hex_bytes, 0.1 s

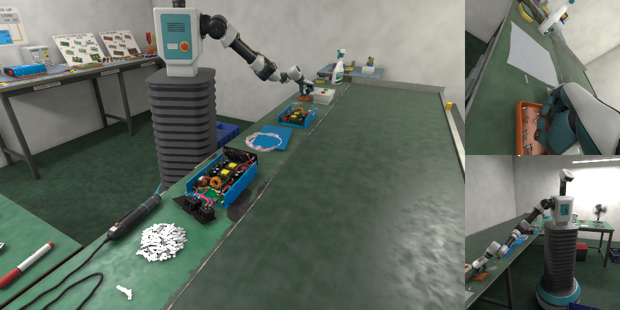R 506 536 1813, 24 97 -4, 79 -17 59, 0, tips 18 37 106, 19 57 108, 6 43 75, -10 40 66, -21 39 59. Base. Camera 556, 0 48 88, 100 0 0

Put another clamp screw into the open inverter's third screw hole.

8087F3836800800800FFF800800800800800800800800800800800800800800800800800800
